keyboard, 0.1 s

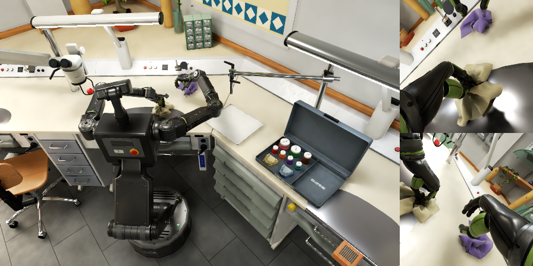R -209 1114 1551, -29 94 19, -78 -35 52, 28, tips 15 25 124, 24 68 125, 6 68 125, -10 40 66, -21 39 60. L -350 1214 1467, 0 100 0, -15 0 -99, 0, tips 17 -45 123, 29 -53 126, 7 -51 124, -10 -43 56, -22 -42 51. Base. Camera 1235, -4 71 70, 100 6 0

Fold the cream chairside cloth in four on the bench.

L> f1 thumb -1 4 3 index 0 -2 1 middle 0 -2 1
